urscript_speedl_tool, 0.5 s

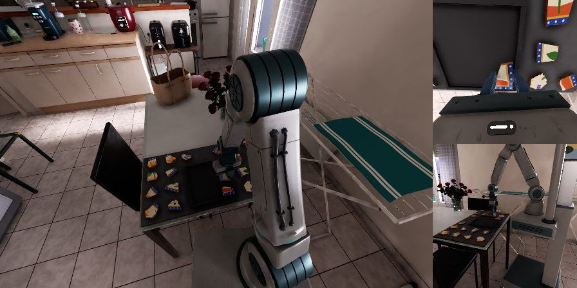R 43 661 401, 0 100 1, 93 0 37, 38. Base. Camera 1490, 0 74 68, 100 0 0

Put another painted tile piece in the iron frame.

speedl(in_tool([-0.032, 0.008, 0.027, 0.00, 0.01, 0.16]), a=5)
rq_move(177)
set_base([0.000, 0.000, 0.000])
